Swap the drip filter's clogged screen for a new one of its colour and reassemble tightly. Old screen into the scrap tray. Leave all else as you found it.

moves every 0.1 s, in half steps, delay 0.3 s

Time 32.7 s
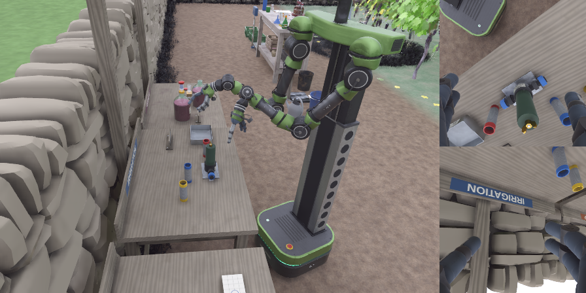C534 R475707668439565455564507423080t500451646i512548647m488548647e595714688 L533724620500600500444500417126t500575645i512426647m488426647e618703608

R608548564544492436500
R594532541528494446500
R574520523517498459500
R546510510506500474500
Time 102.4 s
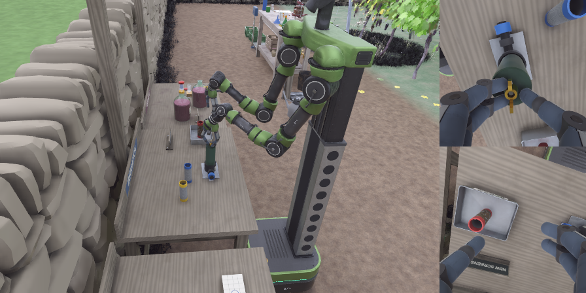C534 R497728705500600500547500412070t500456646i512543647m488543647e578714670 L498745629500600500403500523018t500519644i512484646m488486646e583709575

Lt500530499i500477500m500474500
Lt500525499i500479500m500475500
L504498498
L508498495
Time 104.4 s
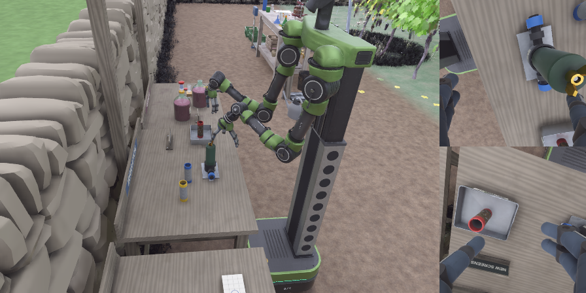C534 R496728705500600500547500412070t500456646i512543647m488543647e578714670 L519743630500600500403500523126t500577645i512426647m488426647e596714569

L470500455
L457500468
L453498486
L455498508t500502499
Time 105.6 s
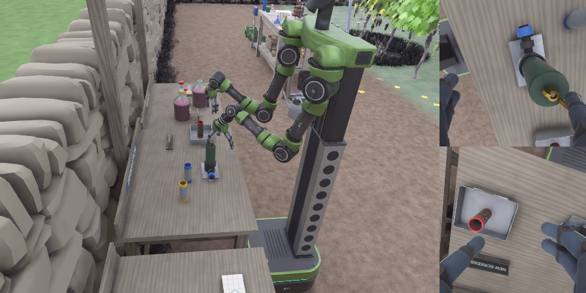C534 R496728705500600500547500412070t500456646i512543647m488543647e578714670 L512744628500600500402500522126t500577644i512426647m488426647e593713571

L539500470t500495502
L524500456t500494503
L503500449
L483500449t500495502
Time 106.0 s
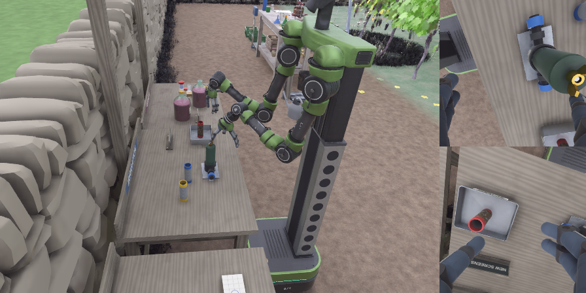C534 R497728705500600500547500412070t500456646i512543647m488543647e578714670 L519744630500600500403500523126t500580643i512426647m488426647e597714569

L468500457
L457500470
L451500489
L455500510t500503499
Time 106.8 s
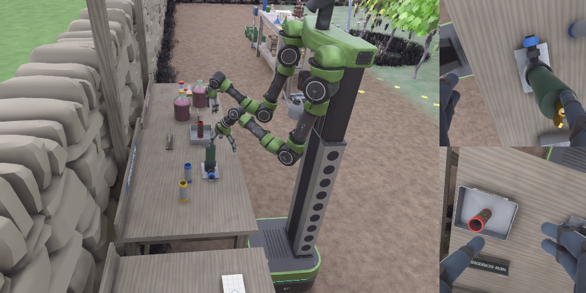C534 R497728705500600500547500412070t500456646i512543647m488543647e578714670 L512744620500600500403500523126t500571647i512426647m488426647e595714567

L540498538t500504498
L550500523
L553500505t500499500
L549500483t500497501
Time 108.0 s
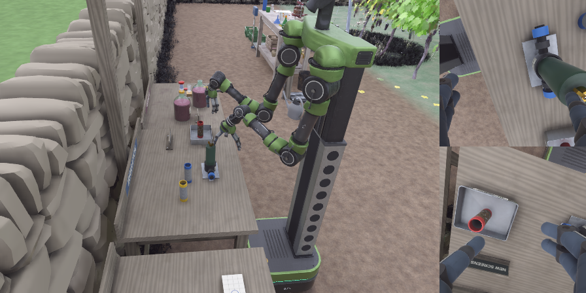C534 R497728705500600500547500412070t500456646i512543647m488543647e578714670 L521744623500600500403500523126t500575645i512426647m488426647e600715565

L477500472
L463500471t500501499
L454500484t500503499
L454498506t500504498
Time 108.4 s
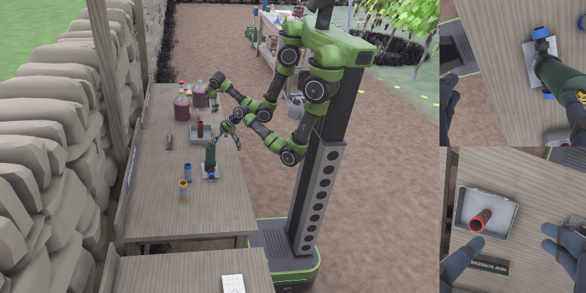C534 R497728705500600500547500412070t500456646i512543647m488543647e578714670 L520744622500600500403500523126t500573647i512426647m488426647e600715564

L462498524t500506498
L482498540t500505498
L501498548t500505498
L521498548t500503498
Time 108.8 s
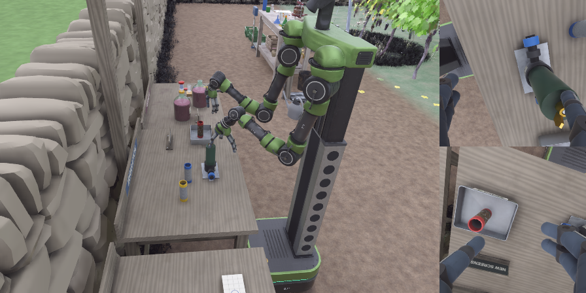C534 R497728705500600500547500412070t500456646i512543647m488543647e578714670 L513744619500600500403500523126t500572647i512426647m488426647e596714566

L536500541
L549500526
L555500507t500497501
L549500485t500496502
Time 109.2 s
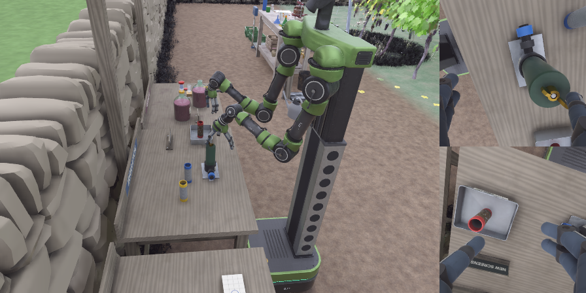C534 R496728705500600500547500412070t500456646i512543647m488543647e578714670 L511744627500600500403500522126t500578645i512426647m488426647e593713570

L539500468t500495502
L522500456t500495503
L505500449t500495503
L483500451t500495502
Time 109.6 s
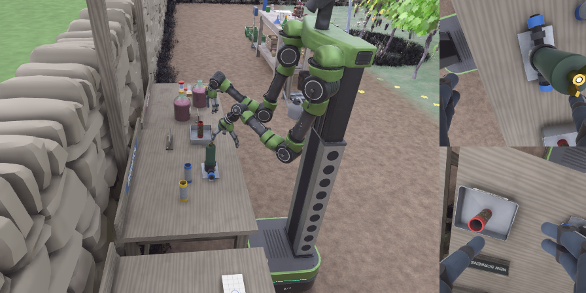C534 R497728705500600500547500412070t500456646i512543647m488543647e578714670 L519744630500600500403500523126t500579643i512426647m488426647e597714568

L468500457
L455500472
L451500489
L455498510t500503499
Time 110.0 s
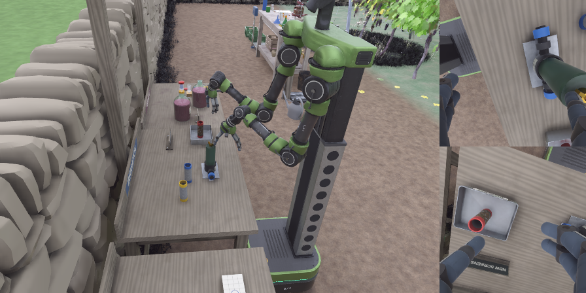C534 R497728705500600500547500412070t500456646i512543647m488543647e578714670 L520745621500600500403500523126t500573647i512426647m488426647e600715564

L464498527t500505499
L488498539t500506498
L506498544t500506498
L513498533t500505498
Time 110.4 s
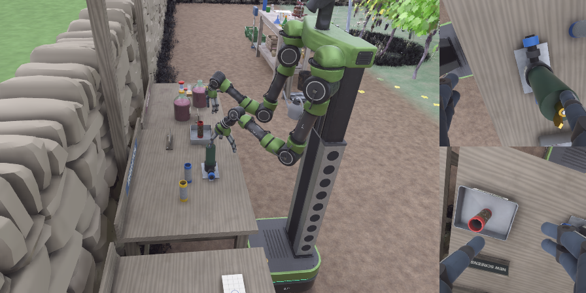C534 R497728705500600500547500412070t500456646i512543647m488543647e578714670 L513745619500600500403500523126t500570647i512426647m488426647e596714566

hold
Lt500501499
hold
Lt500498500
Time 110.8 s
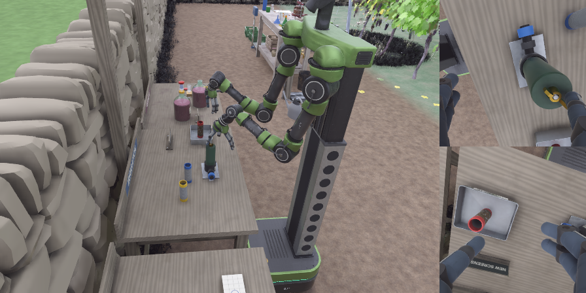C534 R496728705500600500547500412070t500456646i512543647m488543647e578714670 L512745626500600500402500522126t500576645i512426647m488426647e593713569

L506500499t500498501
L508500501t500497501
L513500505t500497502
L515500507t500496502
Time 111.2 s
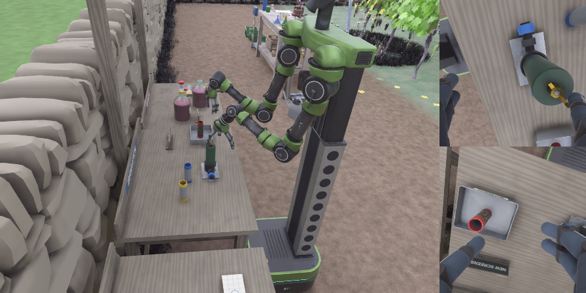C534 R497728705500600500547500412070t500456646i512543647m488543647e578714670 L512745627500600500402500522126t500578644i512426647m488426647e593713570

L517500506
L519500506t500495502
L519500506t500494503
L518500504t500493503
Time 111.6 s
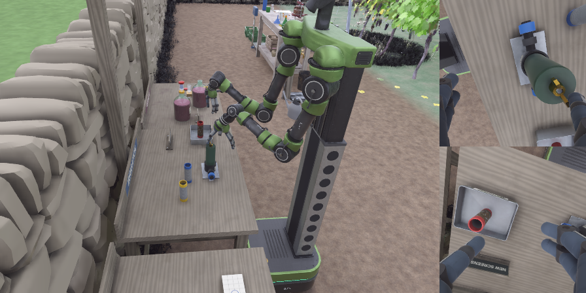C534 R497728705500600500547500412070t500456646i512543647m488543647e578714670 L513745627500600500402500522126t500578644i512426647m488426647e594713570

L518500504
L520500504t500491504
L522500504t500489504
L522500502t500488505
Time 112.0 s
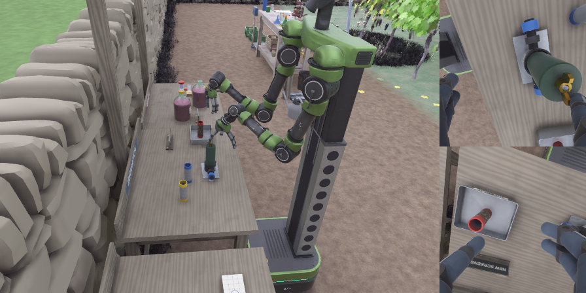C534 R496728705500600500547500412070t500456646i512543647m488543647e578714670 L515745628500600500402500521126t500579644i512426647m488426647e595713569

L524500500t500486506
L524500498t500484507
L524502496t500482507
L524502494t500480508
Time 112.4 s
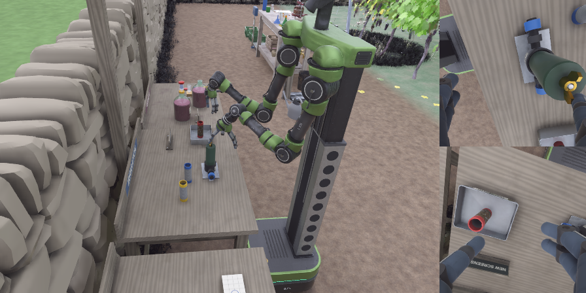C534 R496728705500600500547500412070t500456646i512543647m488543647e578714670 L516745629499600500402499521126t500582642i512426647m488426647e596714569

L523502492t500478509
L525502488t500476509
L504498498500500500500t500473510
L502498500t500471510
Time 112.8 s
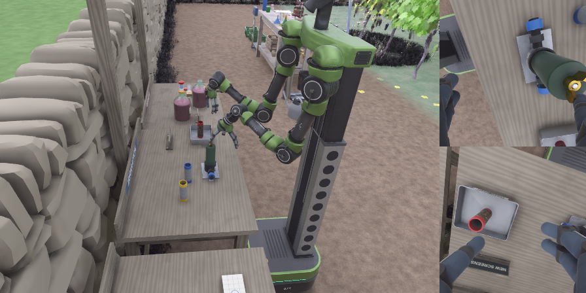C534 R496728705500600500547500412070t500456646i512543647m488543647e579714670 L517745628499600500402499521126t500583641i512426647m488426647e597714568

Lt500471510
Lt500473508
hold
Lt500474508
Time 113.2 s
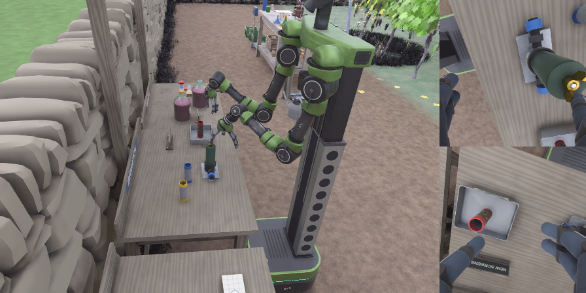C534 R496728705500600500547500412070t500456646i512543647m488543647e579714670 L517744628499600500402499522126t500579644i512426647m488426647e596714568

L512500495
L499498494
L495484492
L497462492
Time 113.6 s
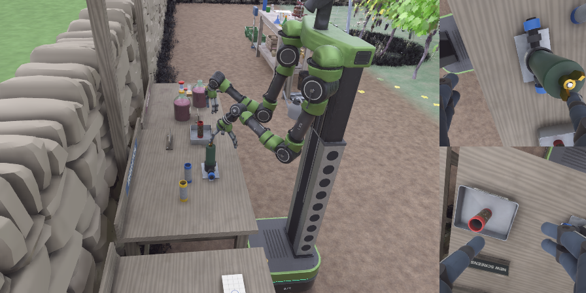C534 R496728705500600500547500412070t500456646i512543647m488543647e579714670 L516744629499600501402499521126t500576645i512426647m488426647e596714569

L510440481500498500500t500481505
L528428457500496500500t500485504
L542436432500490500500t500502499
L550452411500480500500t500517495
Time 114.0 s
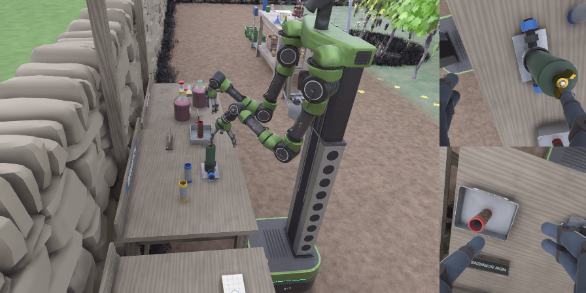C534 R497728705500600500547500412070t500456646i512543647m488543647e579714670 L514742629499600500402499522125t500568648i512426647m488426647e594713570

L555470402500468500500t500519494
L555480404500462500500t500514495
L555484406500460500500
L555484406498460498500
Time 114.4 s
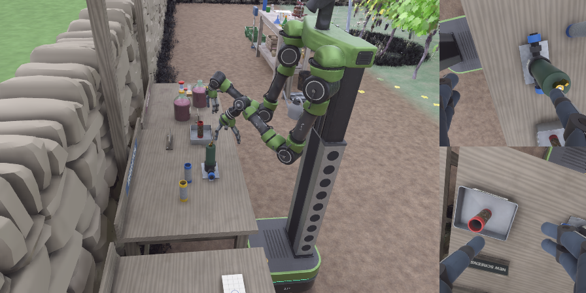C534 R497728705500600500547500412070t500456646i512543647m488543647e578714670 L520731619499600501401499516118t500561650i512426647m488426647e598714566

L552484413498468498500
L543486428498478498500
L531490449
L518496474500496500500
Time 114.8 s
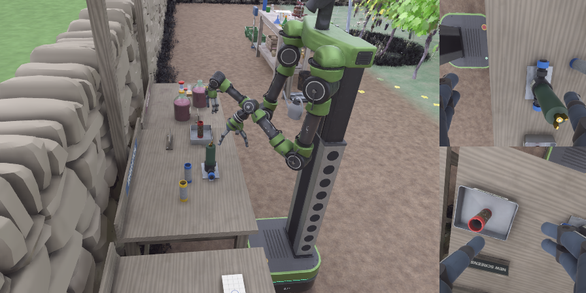C534 R497728705500600500547500412070t500456646i512543647m488543647e578714670 L530727602499600501400499493126t500574646i512426647m488426647e607716558

L509498489
L504500498
hold
hold
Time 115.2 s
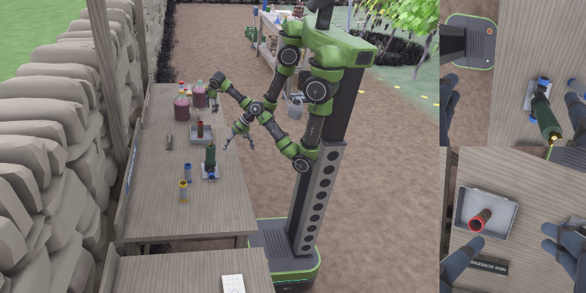C534 R497728705500600500547500412070t500456646i512543647m488543647e578714670 L536726592499600501401499483126t500575645i512426647m488426647e613716553

hold
hold
hold
hold
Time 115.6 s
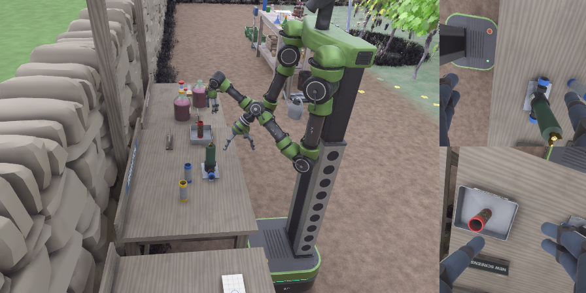C534 R497728705500600500547500412070t500456646i512543647m488543647e578714670 L536726592499600501401499483126t500575645i512426647m488426647e614716553

hold
hold
hold
hold
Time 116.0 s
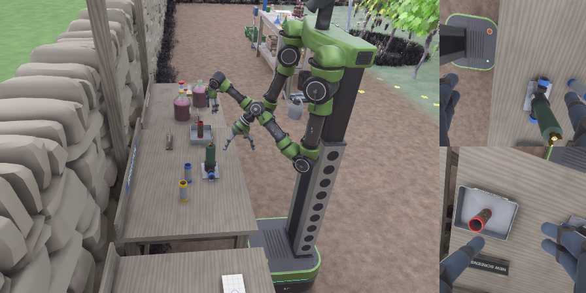C534 R497728705500600500547500412070t500456646i512543647m488543647e578714670 L536726592499600501401499483126t500575645i512426647m488426647e614716553

done
